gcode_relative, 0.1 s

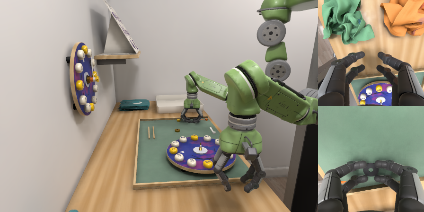R 393 -374 4, 0 0 -100, 98 -21 0, 15, tips 18 -16 129, 18 15 129, -18 15 129, -18 -15 129. L 431 338 123, 0 0 -100, 98 -18 0, 29, tips 19 23 147, 18 -23 146, -18 -23 146, -18 22 146. Base. Camera 643 784 463, -5 -96 -29, -100 6 -2

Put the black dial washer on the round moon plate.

T1 G91 G1 X1.6 Y9.8 Z6.9 A0.0 B0.0 C0.5 S0.0
T2 G91 G1 X0.0 Y0.0 Z0.0 A0.0 B0.0 C0.0 S29.2
